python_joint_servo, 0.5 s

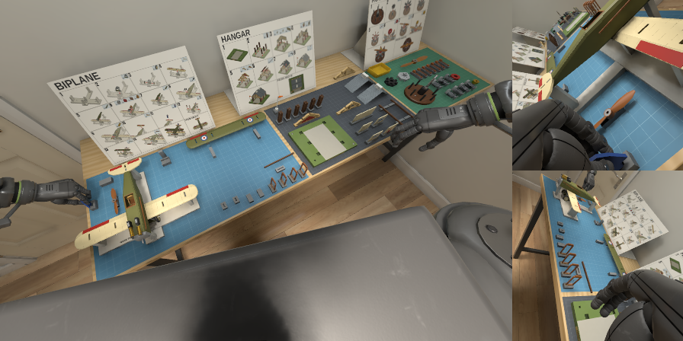R joints 72 114 -81 113 129 -66 -72, 301 -449 1045, -1 0 -100, 50 87 -1, 50, tips 13 8 104, 20 70 105, 5 70 105, -8 34 55, -18 33 50. L joints 44 71 -68 60 130 -69 -106, 426 489 846, 1 0 -100, -27 96 -1, 0, tips 13 -32 104, 19 -44 106, 5 -44 105, -8 -34 51, -18 -33 46. Torso joints 772. Base. Head -12 62. Camera 115 -14 1423, 46 -10 -88, -22 -98 0
right.servo_j([1.264, 1.996, -1.411, 1.964, 2.255, -1.152, -1.255])
right.gripper.move(0.050)
right.move_thumb(0.013, 0.008, 0.104)
right.move_index(0.020, 0.070, 0.105)
right.move_middle(0.005, 0.070, 0.105)
right.move_ring(-0.008, 0.034, 0.055)
right.move_little(-0.018, 0.033, 0.050)
left.servo_j([0.764, 1.247, -1.184, 1.040, 2.270, -1.196, -1.851])
left.gripper.move(0.000)
left.move_thumb(0.013, -0.032, 0.104)
left.move_index(0.019, -0.044, 0.106)
left.move_middle(0.005, -0.044, 0.105)
left.move_ring(-0.008, -0.034, 0.051)
left.move_little(-0.018, -0.033, 0.046)
torso.move(0.772)
base.move(0.000, 0.000, 0.000)
head.move(-0.217, 1.078)

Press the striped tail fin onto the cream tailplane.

right.servo_j([1.264, 1.994, -1.410, 1.964, 2.254, -1.152, -1.254])
right.move_index(0.019, 0.071, 0.105)
left.servo_j([0.792, 1.305, -1.162, 1.120, 2.252, -1.221, -1.787])
left.move_thumb(0.014, -0.041, 0.101)
left.move_index(0.018, -0.039, 0.104)
left.move_middle(0.004, -0.039, 0.103)
left.move_ring(-0.008, -0.034, 0.049)
left.move_little(-0.018, -0.033, 0.043)
base.move(0.000, 0.000, -0.001)
